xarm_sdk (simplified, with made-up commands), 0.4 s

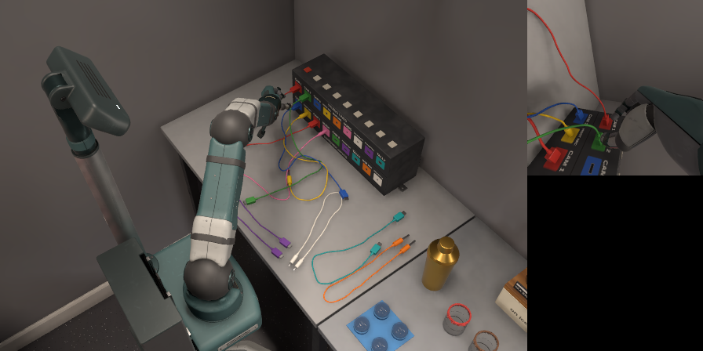R 611 513 171, 77 4 -64, 5 99 12, 17, tips 15 24 124, 15 69 126, 7 43 74. Base. Camera -115 -640 1497, 29 55 -78, 84 -54 -6
arm.set_servo_cartesian([610.9, 513.1, 170.6, 169.7, 49.3, 169.4])
arm.set_gripper_position(152)
arm.move_thumb(15.0, 24.1, 124.3)
arm.move_index(15.2, 69.3, 125.6)
arm.move_middle(6.7, 43.2, 73.8)
base.move(0.0, 0.0, 0.0)

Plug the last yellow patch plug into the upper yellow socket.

arm.set_servo_cartesian([549.4, 452.6, 146.3, 153.2, 17.8, 141.1])
arm.set_gripper_position(106)
arm.move_thumb(15.5, 26.2, 124.5)
arm.move_index(15.7, 66.3, 125.7)
arm.move_middle(5.7, 43.3, 73.8)
